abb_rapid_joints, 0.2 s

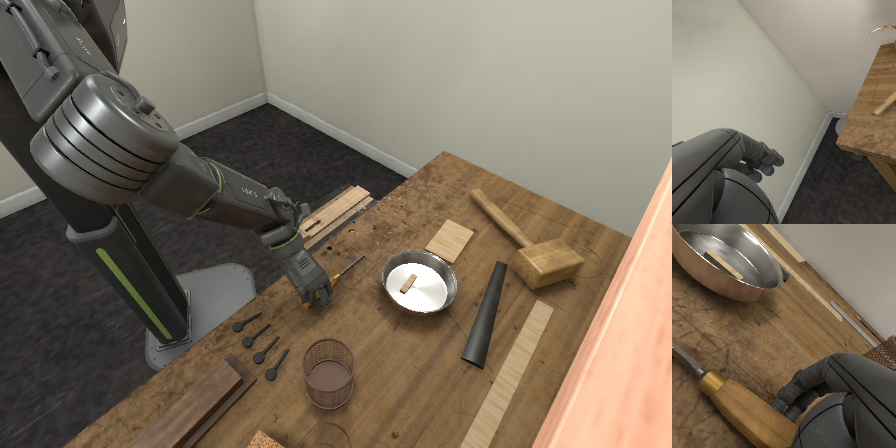R joints 66 71 -123 101 21 -60 137, 375 -467 920, 0 0 -100, 47 -88 0, 26, tips 12 20 105, 20 58 106, 5 59 105, -9 34 56, -18 33 50. L joints 155 13 -116 100 115 -68 77, 440 -25 1468, 0 0 -100, -100 0 0, 81, tips 13 10 103, 18 -89 104, 3 -90 105, -11 -90 102, -24 -88 86. Torso joints 938. Camera 298 -830 1518, 22 65 -73, 95 -31 1
T_ROB_R: MoveAbsJ [65.8,70.7,-122.8,100.9,20.9,-59.6,136.5], vmax, fine, tool0;
T_ROB_R: g_MoveTo 25.8;
T_ROB_R: Set_thumb [12.5,19.9,104.9];
T_ROB_R: Set_index [20.1,57.8,105.6];
T_ROB_R: Set_middle [5.2,58.8,105.1];
T_ROB_R: Set_ring [-8.6,33.5,55.6];
T_ROB_R: Set_little [-18.1,32.9,50.0];
T_ROB_L: MoveAbsJ [154.7,12.5,-115.6,100.3,115.2,-68.5,76.7], vmax, fine, tool0;
T_ROB_L: g_MoveTo 80.6;
T_ROB_L: Set_thumb [12.6,10.3,103.3];
T_ROB_L: Set_index [17.7,-89.0,104.3];
T_ROB_L: Set_middle [3.3,-89.5,105.2];
T_ROB_L: Set_ring [-10.5,-90.1,102.1];
T_ROB_L: Set_little [-23.7,-87.9,85.7];
Set_torso [938.3];

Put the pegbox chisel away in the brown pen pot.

T_ROB_R: g_MoveTo 10.9;
T_ROB_R: Set_thumb [13.5,26.9,102.9];
T_ROB_R: Set_index [19.1,54.8,104.6];
T_ROB_R: Set_middle [5.2,56.8,104.1];
T_ROB_R: Set_ring [-8.7,33.5,55.6];
T_ROB_R: Set_little [-17.7,32.9,49.5];
